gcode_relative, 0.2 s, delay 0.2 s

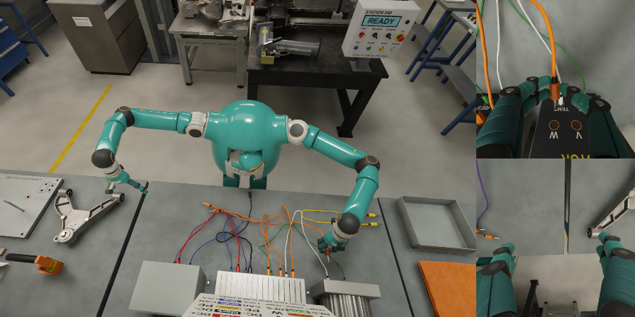R 346 -501 1076, -1 -1 -100, 1 -100 1, 126, tips 0 -75 146, 12 74 147, -12 74 147. L 498 377 965, 10 -1 -99, 7 100 -1, 11, tips 0 13 145, 12 -15 146, -12 -15 146. Base. Camera 799 26 1972, -59 -5 -80, -8 100 0

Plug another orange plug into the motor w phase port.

T2 G91 G1 X13.7 Y0.1 Z-0.9 A0.0 B-0.4 C-0.4 S0.0
T2 M100 (thumb) 0.0 -1.9 -1.0
T2 M100 (index) 0.0 2.5 -1.0
T2 M100 (middle) 0.0 1.4 -0.8
